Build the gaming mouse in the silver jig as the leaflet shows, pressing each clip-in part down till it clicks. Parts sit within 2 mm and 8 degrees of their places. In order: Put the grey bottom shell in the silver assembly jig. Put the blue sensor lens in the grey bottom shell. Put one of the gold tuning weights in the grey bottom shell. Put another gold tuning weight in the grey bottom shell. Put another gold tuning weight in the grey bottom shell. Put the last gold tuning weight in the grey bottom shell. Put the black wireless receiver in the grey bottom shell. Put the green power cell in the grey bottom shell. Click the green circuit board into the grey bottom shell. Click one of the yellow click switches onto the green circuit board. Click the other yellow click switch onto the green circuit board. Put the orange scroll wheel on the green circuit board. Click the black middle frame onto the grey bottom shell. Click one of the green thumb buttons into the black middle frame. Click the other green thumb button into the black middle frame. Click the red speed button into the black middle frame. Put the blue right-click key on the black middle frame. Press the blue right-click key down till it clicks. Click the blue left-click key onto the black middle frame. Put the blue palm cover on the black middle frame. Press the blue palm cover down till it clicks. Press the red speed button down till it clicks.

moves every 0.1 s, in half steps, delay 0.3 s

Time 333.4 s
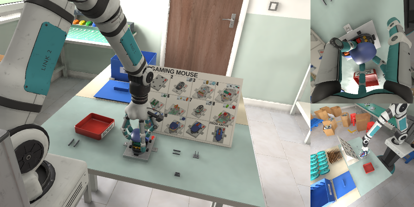C530 R494647438499600500400499505058t500463646i590471645m522530646r478530646l411471645e458508383

hold
hold
hold
hold
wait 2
R498500498
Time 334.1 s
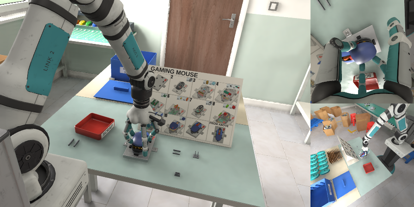C530 R494649438500600500400500505058t500463646i590471645m522530646r478530646l411471645e458508383

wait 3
R498506496498502500500
R496514496498502498500m497491498
R498516498
R500512498
R500508500
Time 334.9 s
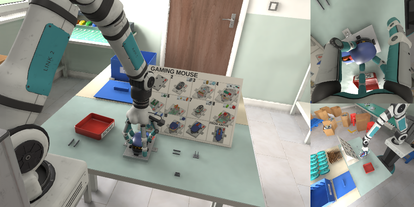C530 R493650438500600499400500506058t500463646i590471645m522530646r478530646l411471645e458509384

R500504502
R500502502
R502500502
R502500500
R500500498
